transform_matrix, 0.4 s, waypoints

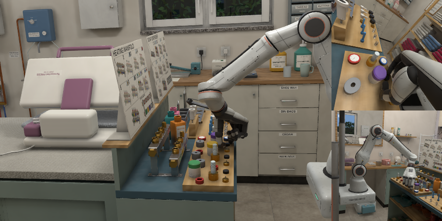R 480 -185 879, 0 -2 -100, -57 -82 1, 15, tips 24 41 154, 24 92 155, 9 62 105, -14 57 94, -30 56 85. Base. Camera 450 1349 1435, 17 -95 -25, -98 -17 -5
matrix: 0.819 -0.574 0.000 0.480 -0.574 -0.819 -0.018 -0.185 0.010 0.014 -1.000 0.879; gripper: 0.015; thumb: 0.024 0.041 0.154; index: 0.024 0.092 0.155; middle: 0.009 0.062 0.105; ring: -0.014 0.057 0.094; little: -0.030 0.056 0.085
base: 0.000 0.000 0.000

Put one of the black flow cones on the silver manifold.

matrix: 0.820 -0.572 -0.004 0.480 -0.572 -0.820 -0.015 -0.185 0.005 0.015 -1.000 0.875; gripper: 0.007; thumb: 0.024 0.045 0.154; index: 0.025 0.087 0.157; ring: -0.015 0.057 0.094
